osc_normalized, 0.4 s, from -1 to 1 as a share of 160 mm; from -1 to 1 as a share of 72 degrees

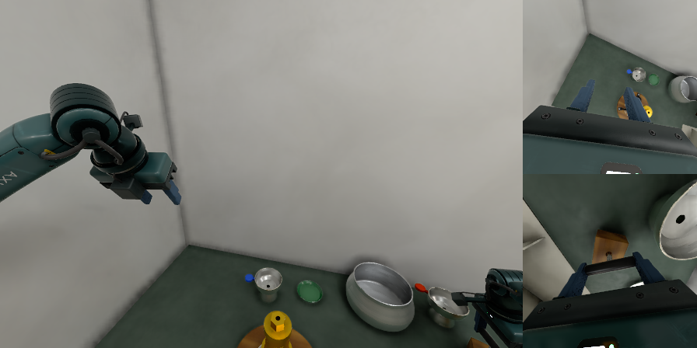R 464 -618 75, -4 -14 -99, 98 -21 -1, 79. L 498 204 494, 59 -3 -81, -5 -100 0, 53. Base. Camera 123 -1 677, 94 -1 -33, -1 -100 0

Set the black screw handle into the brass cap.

[0.000, 0.000, 0.104, 0.000, 0.000, 0.000, -0.25, 0.000, 0.000, 0.000, 0.000, 0.000, 0.000, 0.04, 0.000, 0.000, 0.000]
